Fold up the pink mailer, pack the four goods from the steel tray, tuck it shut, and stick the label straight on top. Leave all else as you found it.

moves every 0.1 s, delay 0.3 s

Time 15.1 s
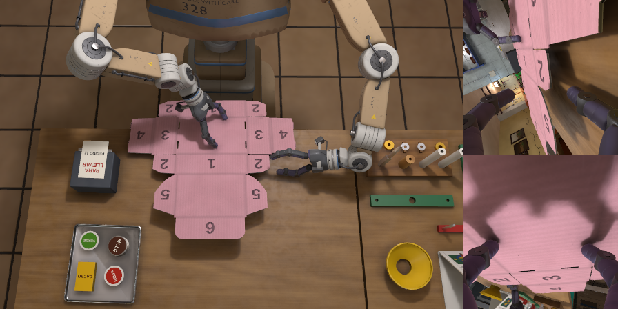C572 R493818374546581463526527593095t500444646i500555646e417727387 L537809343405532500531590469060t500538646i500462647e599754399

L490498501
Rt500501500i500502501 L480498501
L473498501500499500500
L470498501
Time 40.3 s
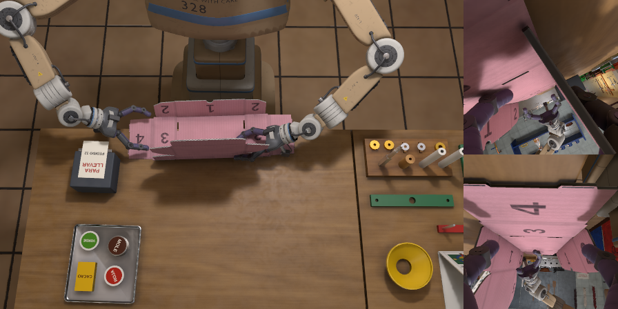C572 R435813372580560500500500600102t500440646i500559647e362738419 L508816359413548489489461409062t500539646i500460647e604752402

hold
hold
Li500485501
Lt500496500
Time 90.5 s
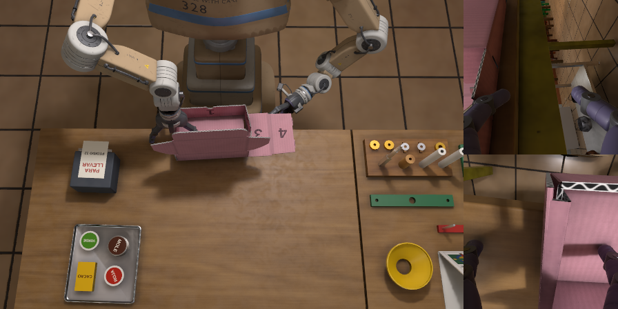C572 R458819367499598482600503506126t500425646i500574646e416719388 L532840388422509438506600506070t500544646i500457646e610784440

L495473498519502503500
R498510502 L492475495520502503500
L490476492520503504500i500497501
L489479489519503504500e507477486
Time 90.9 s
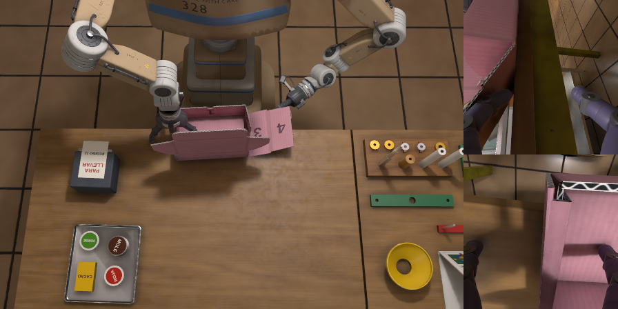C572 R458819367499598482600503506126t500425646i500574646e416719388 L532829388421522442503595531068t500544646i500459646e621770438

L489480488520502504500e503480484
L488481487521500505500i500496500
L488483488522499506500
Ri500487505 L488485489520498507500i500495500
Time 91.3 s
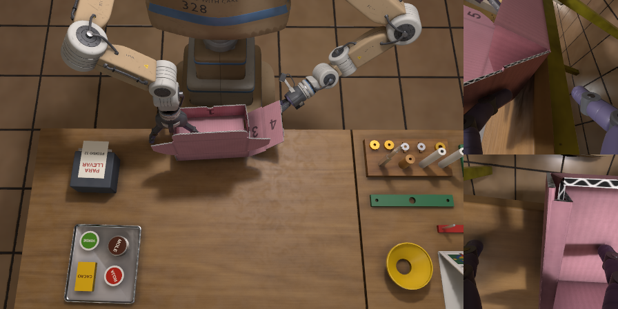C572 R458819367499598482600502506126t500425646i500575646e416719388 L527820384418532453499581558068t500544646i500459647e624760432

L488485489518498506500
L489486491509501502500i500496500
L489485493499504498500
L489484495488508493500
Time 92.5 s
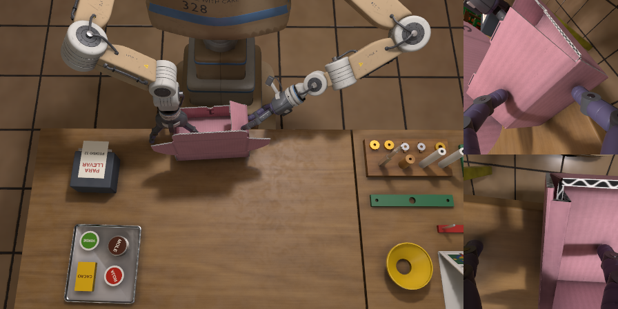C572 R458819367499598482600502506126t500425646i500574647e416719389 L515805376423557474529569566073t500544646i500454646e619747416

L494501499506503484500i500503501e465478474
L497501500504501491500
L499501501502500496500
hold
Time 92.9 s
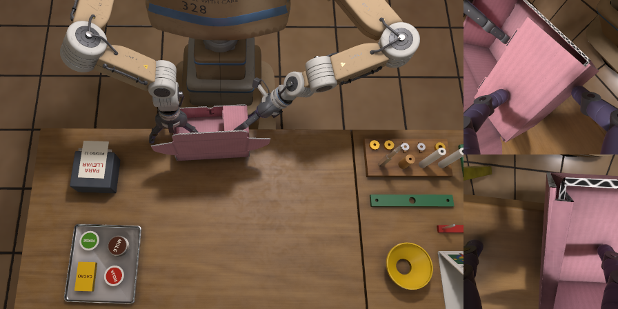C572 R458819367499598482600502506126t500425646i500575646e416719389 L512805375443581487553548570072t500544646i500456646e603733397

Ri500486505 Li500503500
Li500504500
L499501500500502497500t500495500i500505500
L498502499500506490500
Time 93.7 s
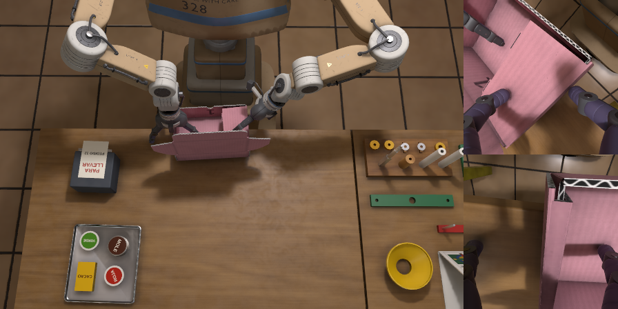C572 R458819367499598482600502506126t500425646i500575646e416719389 L512807374456590492566538565065t500539646i500457647e592728392

L498509498490517485500t500495500i500499500
L500509498489518487500t500495500i500499500
L501509498490520489500t500495500e474492498
L502510498492523490500t500495500
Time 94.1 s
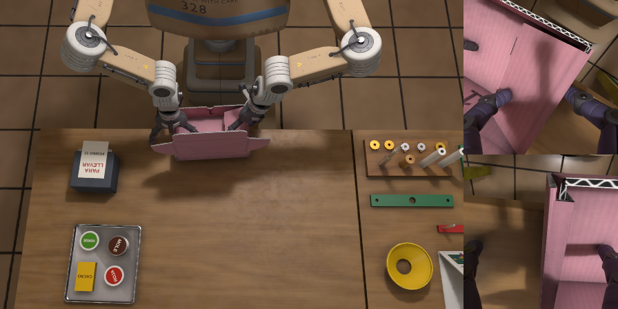C572 R458819367499598482600502506126t500425646i500575646e416719388 L511810373476597492584525549058t500533646i500459647e579723388

L502509498494521492500t500495500i500501500
Ri500484505 L504508499496515492500t500495500
L505507499498509492500t500495500
L505506499499503491500t500495500i500501500
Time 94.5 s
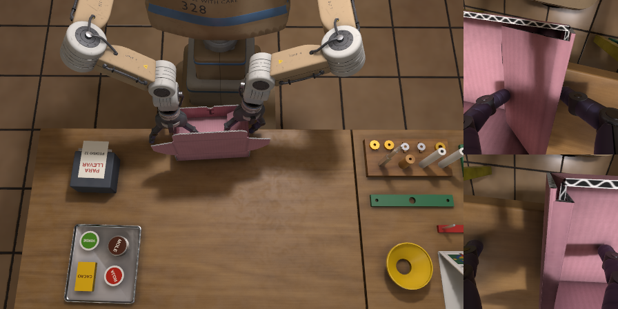C572 R458820367499598482600502506126t500425646i500575646e416719389 L511814372488598484597515517053t500527646i500457646e568720386

L506505500500500492500t500495500
L504503501500500495500t500495500
Lt500495500i500501500
L501500500500500499500t500495500
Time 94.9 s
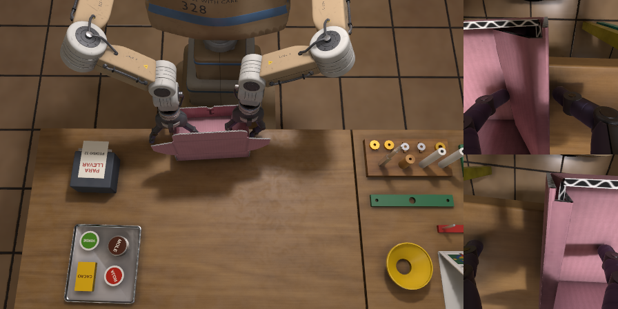C572 R458820367499598482600502506126t500425646i500575646e416719389 L514818371499598482600502506047t500520646i500456646e560720386

Ri500483505 L501500500t500495500i500501500
Lt500495500
L501500501t500495500
Lt500497498i500506500
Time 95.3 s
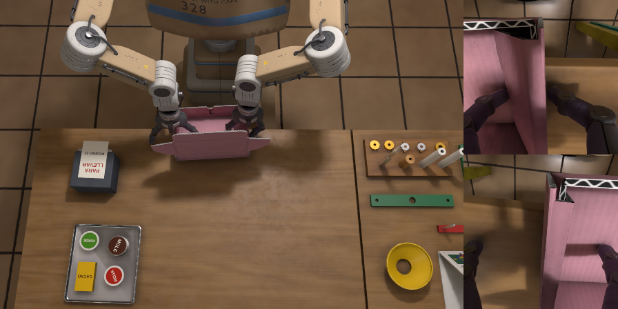C572 R458820367499598482600502506126t500425646i500575646e416719389 L514818371501598482600500505041t500513646i500456646e558721386

Lt500487493i500525497
Lt500477487i500541490
Lt500474484i500543486
Lt500475484i500532489
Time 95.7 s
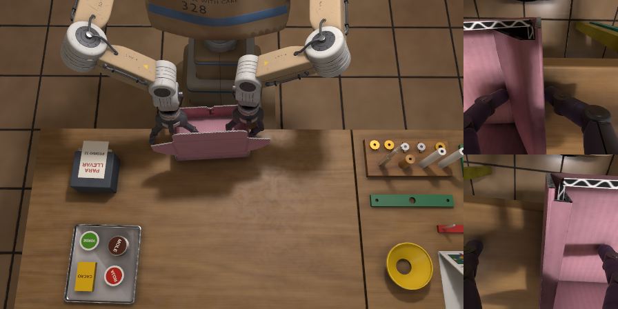C572 R458819367499598482600502506126t500425646i500574646e416719389 L515818371501598482600500506033t500510645i500461646e559721386

Lt500469482i500534486
Ri500483506 Lt500469483i500528488
L494496501500500501500t500470483
Ri500484505 Lt500473484i500523490
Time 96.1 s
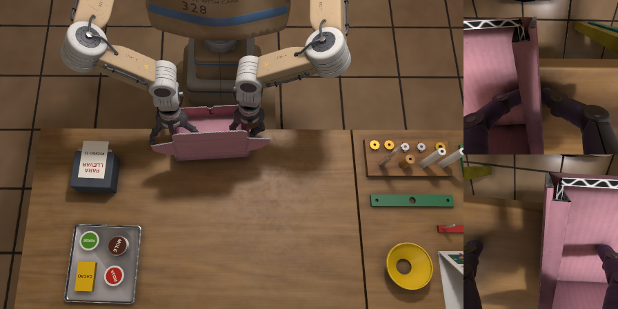C572 R458819367499598482600502506126t500425646i500574646e416719389 L516819371502598483600499506007t500504643i500481643e559721386

Ri500485505
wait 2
R497503502500501510500t500511500i500485501 L494498501
R498495502500501512500t500512500i500488500 L496498501
R499485502500501512500t500511499i500489499 L499498501t500473481i500526488
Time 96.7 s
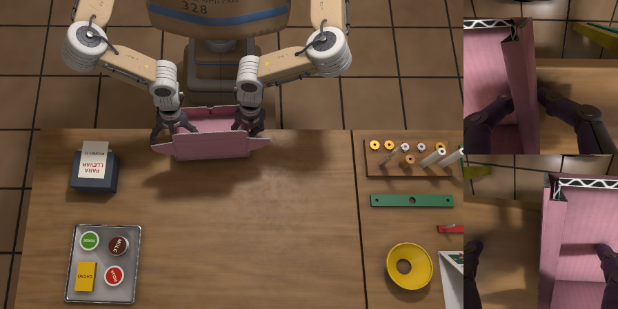C572 R458819367499598482600502506126t500426646i500573647e416719389 L516819371503598483600499506003t500501645i500482644e559721386

R500473503500500510500t500507500i500488500 L503498501t500476483i500529486
R503458506t500506500i500489500
R503450510t500505500i500488500e505462512
R502459511t500505500i500488500e504462514
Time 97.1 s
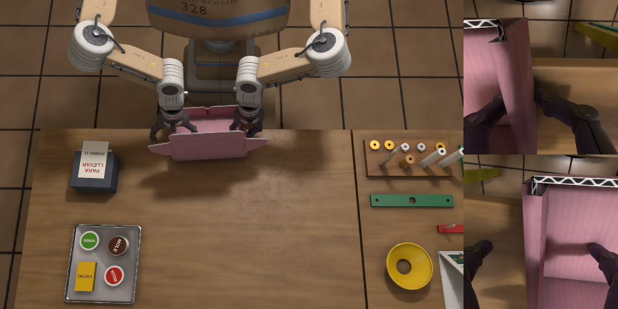C572 R457815368489598483599512506105t500439646i500561647e423714389 L515819370501599483600500506003t500497643i500478644e559721386

R501474510501497500500t500507500i500489500e500475511
R501487508503490497500t500508500i500495500
R503495507504483494500t500508500i500495500
R503498506504475491500t500508500
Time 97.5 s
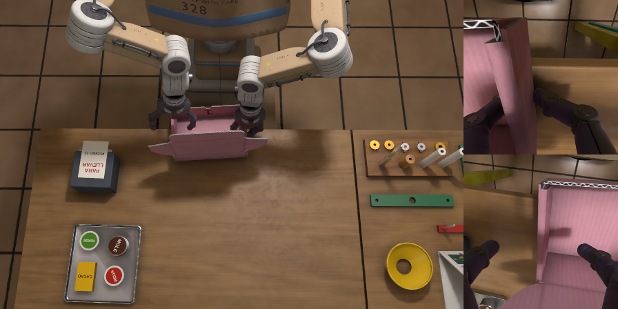C572 R458797371486597482599515506084t500446646i500547647e423700394 L516818371501598483600500506003t500497643i500478644e560721386

R504499505504468488500t500497500i500498500
R506500505502463484500t500504500i500486499
R508500505499460481500t500502500i500499500
R510500504495458479500t500504500 Lt500478485i500531486
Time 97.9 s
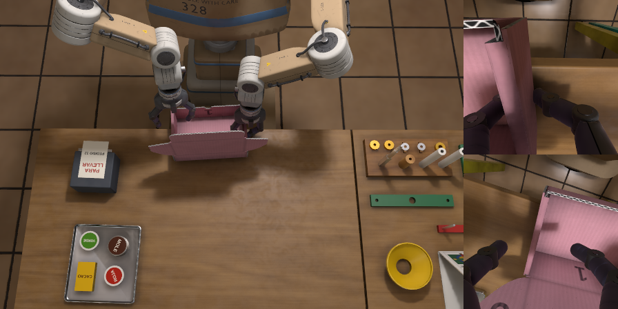C572 R460795373498599485595506531070t500455646i500542647e415699395 L516819371501598483600500506003t500497643i500478644e560721386

R512500504492459478500t500503500
R514501504489461477500
R515501503487465477500
R518502503487472480500
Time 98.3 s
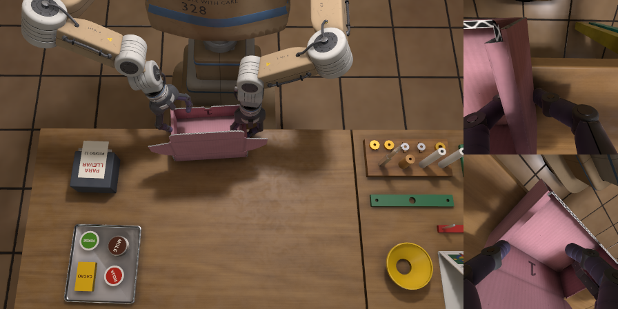C572 R464796375531595493561486578064t500457646i500537647e395706397 L516818371501598483600500506003t500497643i500478644e560721386

R520502503488478482500
R524502502491486486500
R530502502494492489500e511516491
R544505501497497492500e525515482
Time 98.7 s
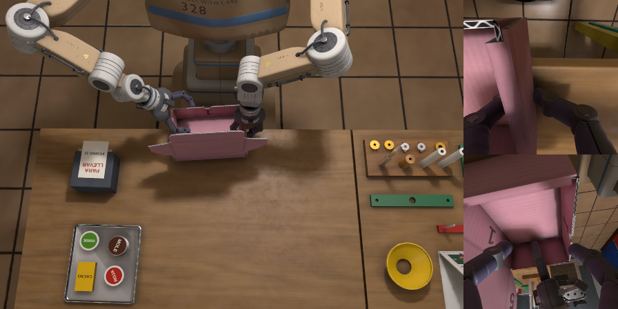C572 R473796377564577503506492600064t500459646i500540647e382721400 L516818371501598483600500506003t500497644i500478644e560721386

R556509499499500494500e539520478
R551509499e539518481
R539506501e533510487
R531504501 L500498502
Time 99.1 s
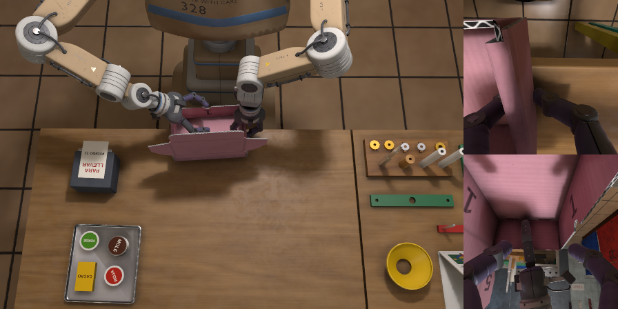C572 R489798377574567505494500600064t500459646i500540647e392728394 L516818371501598483600500506003t500497644i500478644e560721386

R526503501
R521503501
R516502501
R509501501
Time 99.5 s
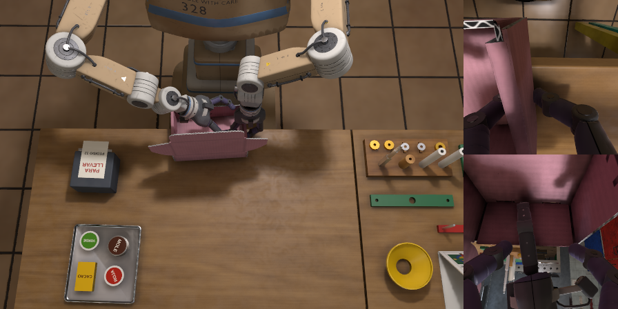C572 R504801376575566505494500600064t500459646i500540647e402731390 L516818371501598483600500506003t500497644i500478644e560720386

hold
hold
hold
R498498501500500498500
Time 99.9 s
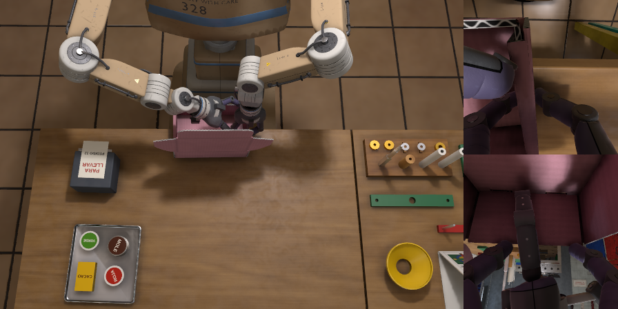C572 R511802376575566504495500600064t500460646i500540647e409733388 L516819371501598483600500506003t500498644i500479644e560721386

R496496501500500496500
R495495501500500496500
R494495501500501496500
hold
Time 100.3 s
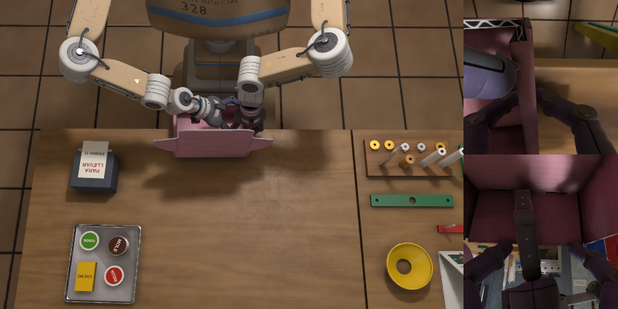C572 R511802376576565504495500600064t500460646i500540647e408733389 L516819371501598483600500506003t500498644i500478644e560721386

R499498501500500499500
R500499501
hold
hold
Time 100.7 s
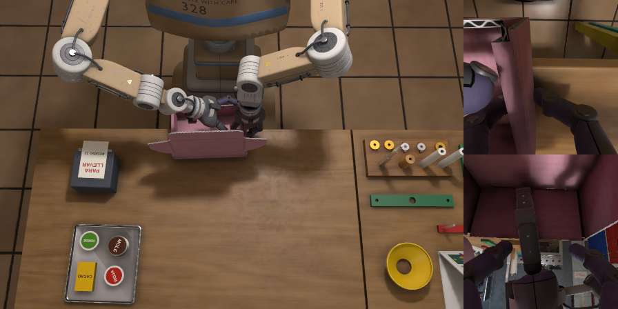C572 R509800376580560503496500600064t500459646i500540647e404735390 L516818371501598483600500506003t500497644i500478644e560721386

hold
R501499502
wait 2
R501498501
hold
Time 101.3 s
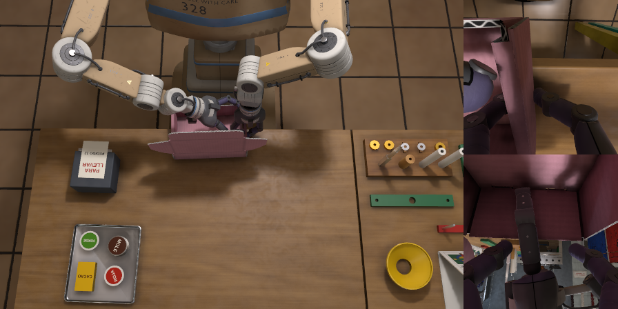C572 R509801376580560504496500600064t500459646i500540647e404735390 L516818371501598483600500506003t500497644i500478644e560721386

hold
R502500501
R504502501
R503504501
R501506501
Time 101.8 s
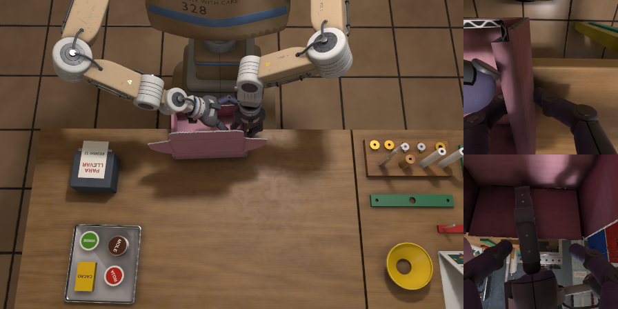C572 R509801376580560504496500600064t500459646i500540647e404735390 L516818371501598483600500506003t500497644i500478644e560721386

R500507501 L500500501
R499510501 L500500501
R498511501 L500501501
R497512501
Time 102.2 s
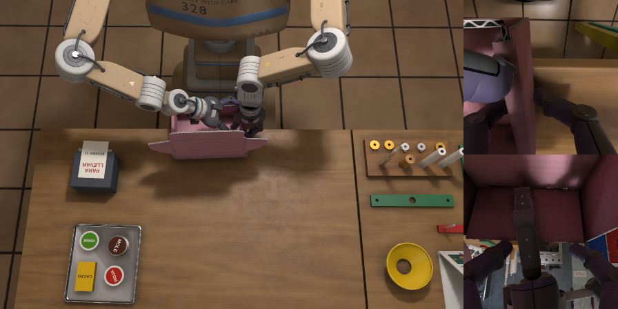C572 R510802376580559504496500600064t500460646i500540646e405737389 L516819371501598483600500506003t500497644i500478644e560721386

Rt500499500 L500501501
Ri500498501
R498512502
hold
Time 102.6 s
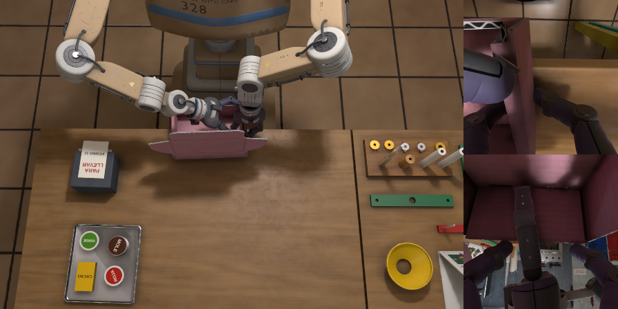C572 R510802376581558503496500600064t500460646i500541646e405738390 L516819371501598482600500506003t500497644i500478644e560721386

L500501501
hold
Ri500498501
R497514502
R497515502i500497501
R496517502
R496518501t500499500
hold
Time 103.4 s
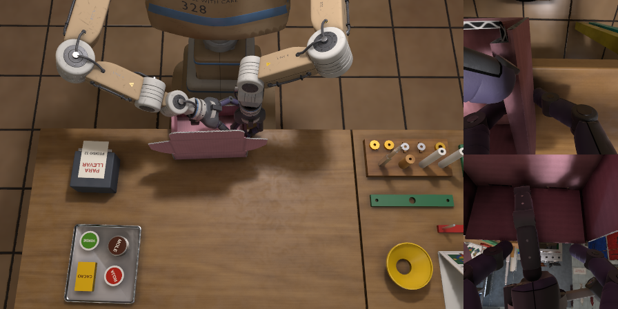C572 R511802376582558504495500600064t500460646i500541646e404738390 L516819371501598483600500506003t500497644i500478644e560721386

Ri500497502
hold
Rt500498501
R497518502
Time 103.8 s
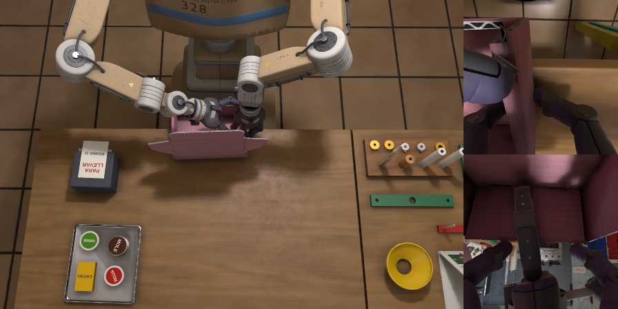C572 R510802376582557504495500600064t500460645i500541646e404738390 L516819371501598483600500506003t500497644i500478644e560721386

Ri500496501 Li500532485
R497517502
R497512501
R496506501
R497499501
R496494501i500497501
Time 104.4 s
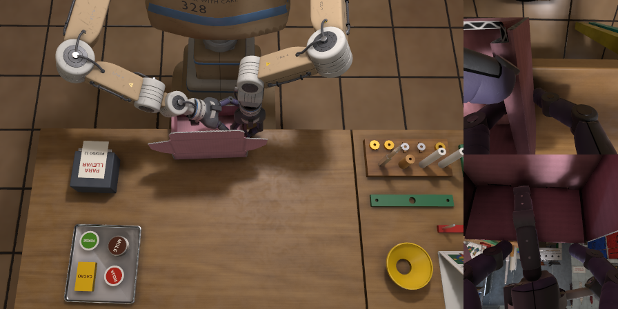C572 R510802376582557504495500600064t500459646i500540647e404738390 L516819371501598483600500506003t500497644i500478644e560721386

R497492501499500505500
R498492502499500509500t500501500i500501500
R500494502500500512500i500502499e519474495
R500495502500500512500
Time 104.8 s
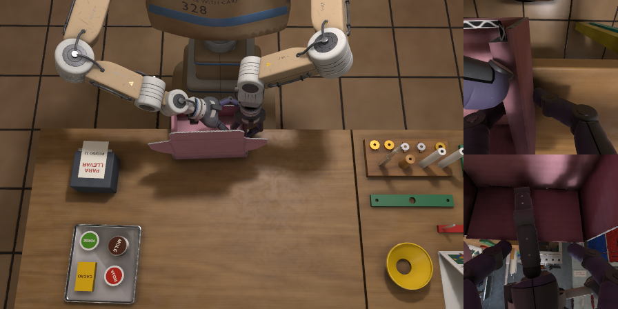C572 R509801376580560504496500600063t500458646i500538648e404735389 L516819371501599483600500506003t500497644i500478644e560721386

R499497501499500508500i500502499
hold
R500499501
hold
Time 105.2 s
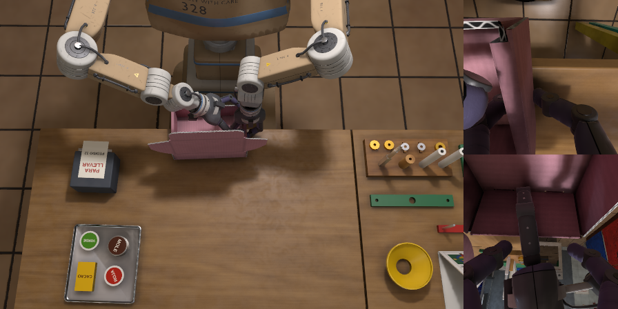C572 R509799376570571503496500600063t500459646i500539647e410727388 L516819371501598483600500506003t500497643i500478644e560721386

Lt500484490i500525490
L498501501t500494497i500509498
L496501501t500501500i500499500
L494501501t500503500i500497500
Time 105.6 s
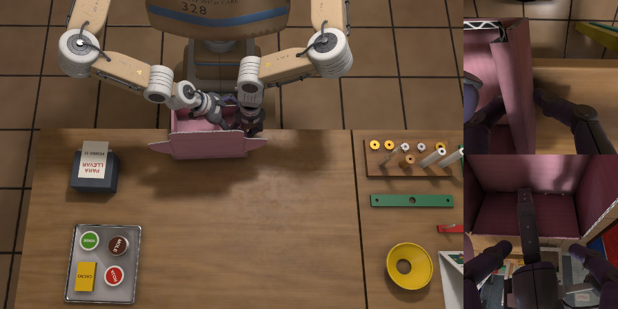C572 R508799376568573503496500600064t500459646i500540647e411725388 L516819371501598483600500506003t500497644i500478644e560721386

L493501501t500504499i500495500
L494500501t500520501i500493501
L495499501t500524501i500494502
Lt500516501i500494502
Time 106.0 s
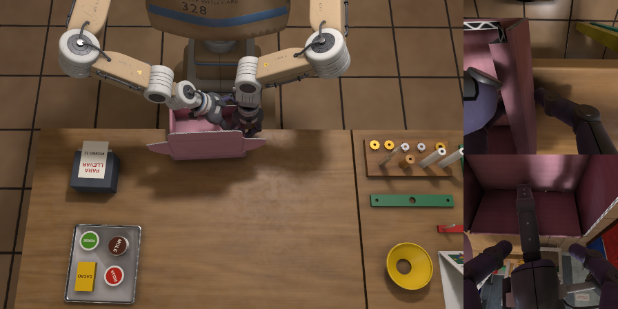C572 R509799376568573503496500600064t500459646i500540647e411725388 L514819371501599483600500506010t500501644i500474645e558722386

Lt500504501i500494502
Li500494502
Li500493502
Li500493502
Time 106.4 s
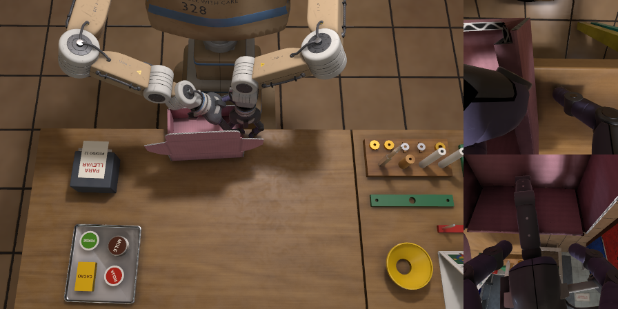C572 R509799376568573503496500600064t500459646i500540647e411725388 L513819371501598483600500506034t500521646i500471645e556722386

Li500493502
Li500493502
Li500493502
hold
Li500493502
Li500492502
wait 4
Li500491501
hold
hold
hold
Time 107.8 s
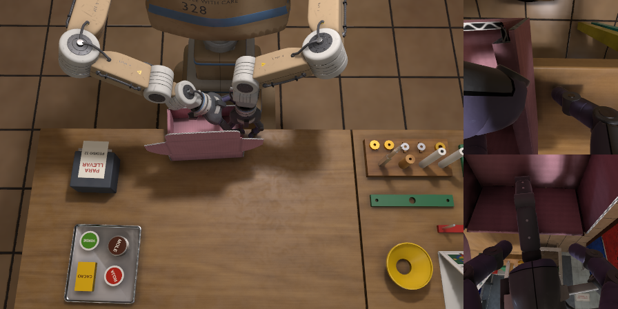C572 R509799376568573503496500600064t500459646i500540647e411725388 L513819371501598483600500506035t500520646i500469647e557721386

Li500496501
hold
Li500498501
Li500499501
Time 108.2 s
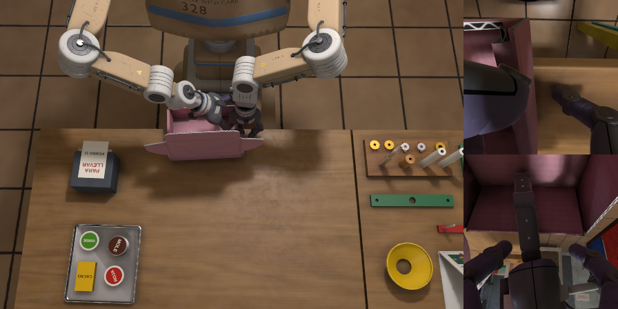C572 R508799376568573503496500600064t500459646i500540647e411725388 L512819370500598483600501506039t500520646i500465647e557722386

Li500500501
hold
Li500501501
hold
Li500502500
hold
Li500503500
hold
Li500503500
Li500504500
hold
Li500505500
hold
Li500506500
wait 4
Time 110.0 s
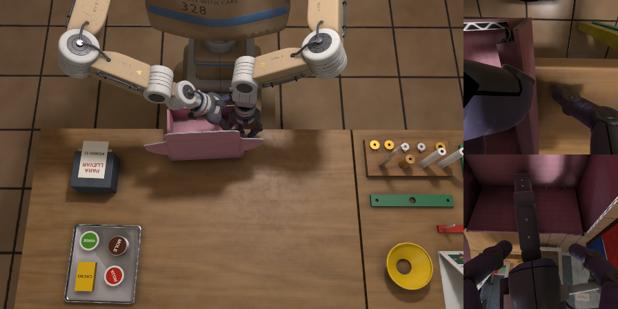C572 R508799376568573503496500600064t500459646i500540647e411725388 L512819371500598483600501506035t500520646i500469647e557722386

Li500503500
hold
R500499501
R499502500500499500500
R498504500 Li500502500
R498505500500499500500
R499506501
R500507501
R500509501
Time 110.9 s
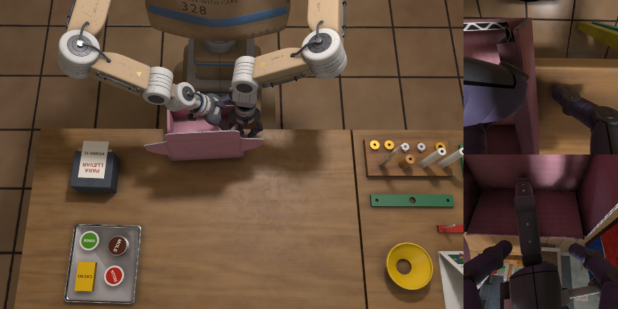C572 R508801376568573504495500600064t500459646i500540647e411727388 L512819371500598483600501506035t500520646i500469647e557722386

R500511501
R499512502i500499501 Li500501500
hold
hold
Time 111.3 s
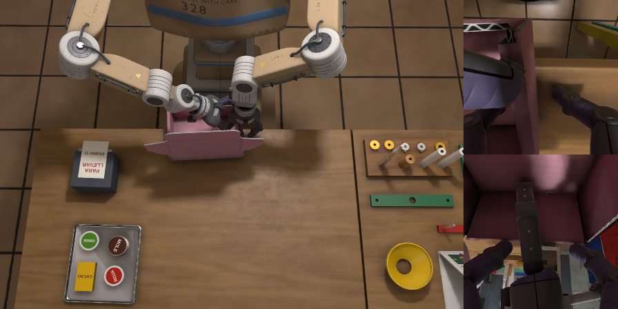C572 R508802376569572504494500600065t500460646i500541646e410728388 L512819371501598483600500506035t500520646i500469647e557722386

Ri500498502
hold
Li500500501
Li500500501
